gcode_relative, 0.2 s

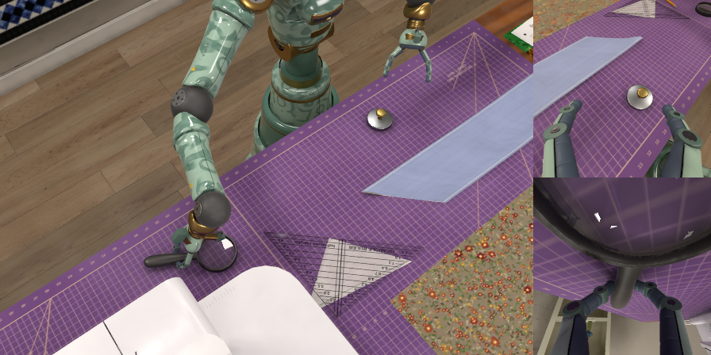R 355 -581 15, -17 -52 -84, 96 -30 0, 14, tips 0 -11 96, 0 14 96. L 337 33 113, 48 -52 -71, -73 -68 0, 80, tips 0 46 96, 0 -45 97. Camera 859 -655 1072, -44 26 -86, 58 81 -5

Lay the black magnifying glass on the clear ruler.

T1 G91 G1 X-0.6 Y0.0 Z22.7 A0.0 B0.0 C0.0 S0.0
T2 G91 G1 X0.0 Y0.0 Z0.0 A0.0 B0.0 C0.0 S79.9
